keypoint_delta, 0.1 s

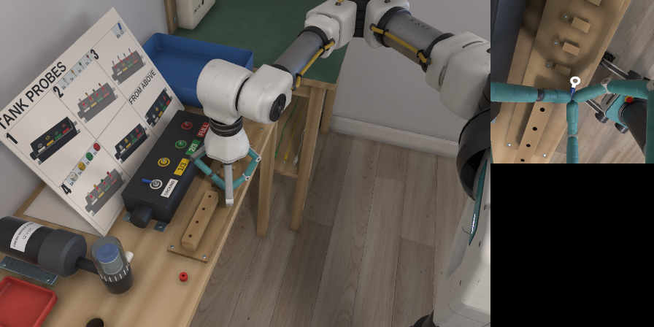R -28 725 573, 0 100 0, 90 0 -43, 3, tips 0 -8 166, 7 4 167, -7 4 167. Base. Camera 741, 1 73 68, 100 -1 0

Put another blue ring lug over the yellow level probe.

R500497500504500498496500502t500502499i497497497m503498498 B500500500
